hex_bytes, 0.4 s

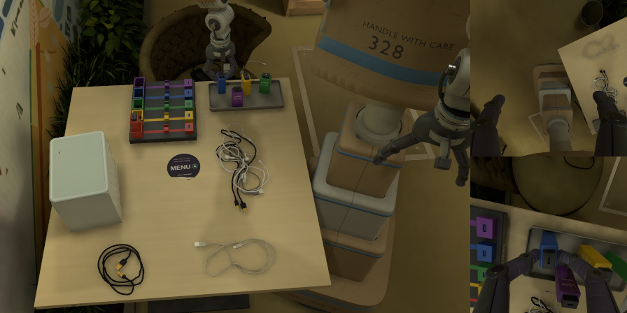R -33 1053 1057, 0 100 0, 97 0 24, 20, tips 0 -19 145, 0 18 146. L 343 667 440, 0 100 0, -95 0 30, 126, tips 0 75 146, 0 -74 147. Base. Camera 1124, 1 82 57, 100 -1 0

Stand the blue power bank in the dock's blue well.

7FD7A067F7FF80380EF4D800800800800800800800800800800800800000800800800800800800800800800
